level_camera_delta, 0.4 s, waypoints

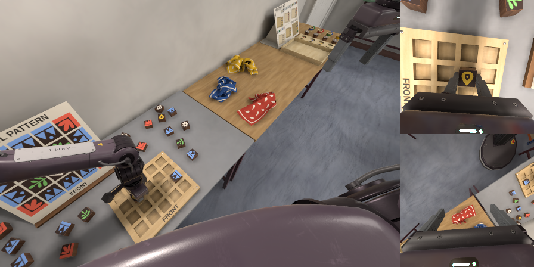R 381 234 394, 0 100 0, -96 0 -28, 110. L -257 676 182, -17 98 -10, -72 -6 69, 39. Base. Camera 1515, 0 81 58, 100 0 0

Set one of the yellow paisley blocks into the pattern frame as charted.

R499499500500500500500 L497505499500500491515 B500500500
